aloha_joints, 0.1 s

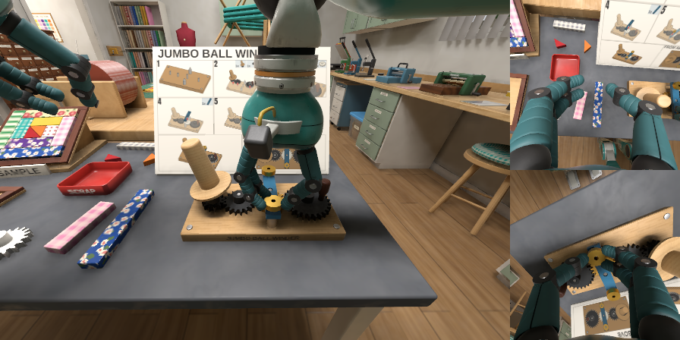R joints 82 36 -72 104 78 -89 12, 401 -28 74, 0 0 -100, 31 95 0, 17, tips 0 -17 145, 12 17 146, -12 15 146. L joints 49 66 -26 137 -127 97 -24, 449 246 204, 59 1 -81, 2 -100 1, 31, tips 0 24 145, 12 -24 147, -12 -24 147. Torso joints 476. Base. Head 0 32. Camera 198 1 250, 85 0 -53, 0 -100 0
[0.849, 1.154, -0.448, 2.387, -2.212, 1.691, -0.419, 0.25, 0.000, 0.024, 0.145, 0.012, -0.024, 0.147, -0.012, -0.024, 0.147, 1.435, 0.627, -1.258, 1.815, 1.370, -1.546, 0.209, 0.13, 0.000, -0.017, 0.145, 0.012, 0.017, 0.146, -0.012, 0.015, 0.146, 0.476, 0.000, 0.000, 0.000, 0.002, 0.562]

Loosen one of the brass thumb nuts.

[0.849, 1.153, -0.449, 2.387, -2.212, 1.691, -0.419, 0.25, 0.000, 0.025, 0.146, 0.012, -0.024, 0.147, -0.012, -0.024, 0.147, 1.460, 0.637, -1.289, 1.813, 1.389, -1.516, -0.314, 0.01, 0.000, -0.009, 0.142, 0.012, 0.010, 0.144, -0.012, 0.008, 0.143, 0.476, 0.000, 0.000, 0.000, 0.002, 0.561]
